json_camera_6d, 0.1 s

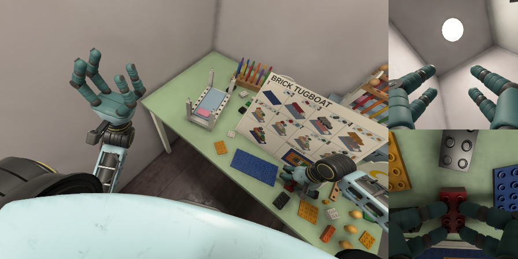R 404 221 617, 1 51 86, -79 -53 32, 12, tips 19 -14 109, 19 14 109, -19 15 109, -19 -15 109. L -149 -104 256, 30 -55 -78, 93 36 10, 46, tips 19 31 131, 19 -31 131, -19 -31 131, -19 31 131. Base. Head 14 59. Camera 657, 0 -51 -86
{"right": {"position": [0.404, 0.221, 0.617], "rotation": [-0.617, 0.680, -0.396, -0.787, -0.529, 0.318], "gripper": 0.012, "thumb": [0.019, -0.014, 0.109], "index": [0.019, 0.014, 0.109], "middle": [-0.019, 0.015, 0.109], "ring": [-0.019, -0.015, 0.109]}, "left": {"position": [-0.149, -0.104, 0.256], "rotation": [-0.229, 0.755, -0.614, 0.927, 0.362, 0.099], "gripper": 0.046, "thumb": [0.019, 0.031, 0.131], "index": [0.019, -0.031, 0.131], "middle": [-0.019, -0.031, 0.131], "ring": [-0.019, 0.031, 0.131]}, "base": [0.000, 0.000, 0.000], "head": [0.248, 1.031]}

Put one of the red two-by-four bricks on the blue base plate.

{"right": {"position": [0.404, 0.219, 0.614], "rotation": [-0.617, 0.679, -0.397, -0.787, -0.529, 0.318], "gripper": 0.000, "thumb": [0.019, -0.012, 0.107], "index": [0.019, 0.011, 0.106], "middle": [-0.019, 0.010, 0.105], "ring": [-0.019, -0.010, 0.106]}, "left": {"position": [-0.148, -0.104, 0.257], "rotation": [-0.229, 0.755, -0.614, 0.927, 0.362, 0.098], "gripper": 0.046, "thumb": [0.019, 0.032, 0.130], "index": [0.019, -0.032, 0.131], "middle": [-0.019, -0.032, 0.131], "ring": [-0.019, 0.031, 0.132]}, "base": [0.000, 0.000, 0.000], "head": [0.248, 1.031]}
